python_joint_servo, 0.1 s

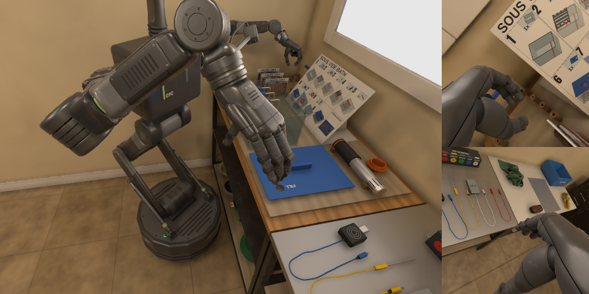R joints 109 41 -65 78 -108 97 -148, 568 -264 428, 0 0 -100, 100 0 0, 96, tips 15 -12 123, 21 106 124, 4 106 125, -13 107 122, -28 104 102. L joints 94 123 -87 86 99 -48 -13, 216 755 199, 14 7 -99, -88 -45 -15, 22, tips 15 -28 124, 24 -65 125, 6 -65 125, -10 -40 66, -21 -39 60. Torso joints 281. Base. Camera 707 -554 719, -45 60 -66, 78 62 4
right.servo_j([1.902, 0.714, -1.136, 1.355, -1.880, 1.695, -2.582])
right.gripper.move(0.096)
right.move_thumb(0.015, -0.012, 0.123)
right.move_index(0.021, 0.106, 0.124)
right.move_middle(0.004, 0.106, 0.125)
right.move_ring(-0.013, 0.107, 0.122)
right.move_little(-0.028, 0.104, 0.102)
left.servo_j([1.633, 2.149, -1.521, 1.503, 1.727, -0.844, -0.233])
left.gripper.move(0.022)
left.move_thumb(0.015, -0.028, 0.124)
left.move_index(0.024, -0.065, 0.125)
left.move_middle(0.006, -0.065, 0.125)
left.move_ring(-0.010, -0.040, 0.066)
left.move_little(-0.021, -0.039, 0.060)
torso.move(0.281)
base.move(0.000, 0.000, 0.000)

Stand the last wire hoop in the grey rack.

left.servo_j([1.601, 2.037, -1.542, 1.310, 1.670, -0.777, -0.137])
